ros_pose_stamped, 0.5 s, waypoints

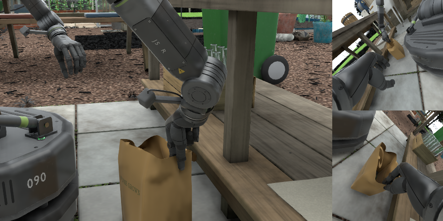R 191 -483 219, 0 1 -100, 67 74 1, 0, tips 11 36 126, 22 45 124, 6 50 126, -10 43 56, -22 42 51. L 412 58 327, -12 -32 -94, 33 88 -34, 44, tips 15 -17 124, 21 -76 126, 4 -77 125, -13 -77 121, -27 -79 109. Camera -448 -853 550, 81 51 -28, 53 -85 -1
right_pose: {position: {x: 0.1905, y: -0.4829, z: 0.2186}, orientation: {x: 0.359, y: 0.933, z: 0.003, w: 0.000}}
right_gripper: {position: 0.0000}
right_thumb: {thumb_x: 0.0106, thumb_y: 0.0365, thumb_z: 0.1256}
right_index: {index_x: 0.0224, index_y: 0.0445, index_z: 0.1237}
right_middle: {middle_x: 0.0059, middle_y: 0.0503, middle_z: 0.1262}
right_ring: {ring_x: -0.0100, ring_y: 0.0425, ring_z: 0.0559}
right_little: {little_x: -0.0219, little_y: 0.0421, little_z: 0.0508}
left_pose: {position: {x: 0.4119, y: 0.0583, z: 0.3266}, orientation: {x: -0.178, y: -0.969, z: 0.170, w: 0.032}}
left_gripper: {position: 0.0443}
left_thumb: {thumb_x: 0.0151, thumb_y: -0.0172, thumb_z: 0.1245}
left_index: {index_x: 0.0210, index_y: -0.0763, index_z: 0.1256}
left_middle: {middle_x: 0.0037, middle_y: -0.0766, middle_z: 0.1250}
left_ring: {ring_x: -0.0127, ring_y: -0.0766, ring_z: 0.1214}
left_little: {little_x: -0.0272, little_y: -0.0788, little_z: 0.1091}

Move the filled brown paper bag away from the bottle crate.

right_pose: {position: {x: 0.1741, y: -0.5083, z: 0.1968}, orientation: {x: 0.366, y: 0.931, z: 0.001, w: -0.003}}
right_thumb: {thumb_x: 0.0168, thumb_y: 0.0573, thumb_z: 0.1188}
right_index: {index_x: 0.0212, index_y: 0.0410, index_z: 0.1226}
right_middle: {middle_x: 0.0049, middle_y: 0.0407, middle_z: 0.1213}
right_ring: {ring_x: -0.0105, ring_y: 0.0421, ring_z: 0.0565}
right_little: {little_x: -0.0214, little_y: 0.0419, little_z: 0.0512}
left_pose: {position: {x: 0.4119, y: 0.0584, z: 0.3264}, orientation: {x: -0.178, y: -0.969, z: 0.170, w: 0.032}}
left_gripper: {position: 0.0440}
left_thumb: {thumb_x: 0.0150, thumb_y: -0.0175, thumb_z: 0.1245}
left_index: {index_x: 0.0206, index_y: -0.0756, index_z: 0.1255}
left_middle: {middle_x: 0.0036, middle_y: -0.0767, middle_z: 0.1250}
left_little: {little_x: -0.0280, little_y: -0.0785, little_z: 0.1097}
